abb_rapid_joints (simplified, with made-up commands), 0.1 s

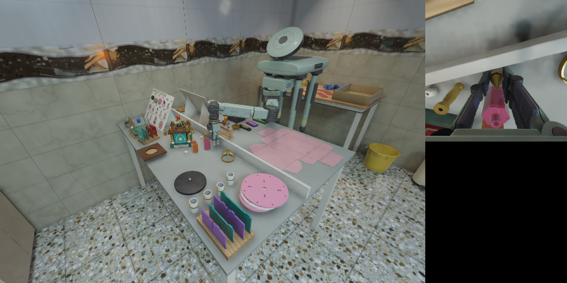R joints -42 96 83 84 85 98 152, 801 -5 39, 0 -1 -100, 26 97 0, 23. Torso joints 574. Base. Camera 1433 839 663, -51 -70 -51, -79 61 -4
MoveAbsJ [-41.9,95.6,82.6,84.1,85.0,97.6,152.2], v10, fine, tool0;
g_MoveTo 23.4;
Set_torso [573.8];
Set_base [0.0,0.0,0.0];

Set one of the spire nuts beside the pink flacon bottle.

MoveAbsJ [-42.1,94.5,83.6,84.9,86.0,96.3,151.9], v150, fine, tool0;
g_MoveTo 13.8;
Set_base [-0.2,0.2,0.0];
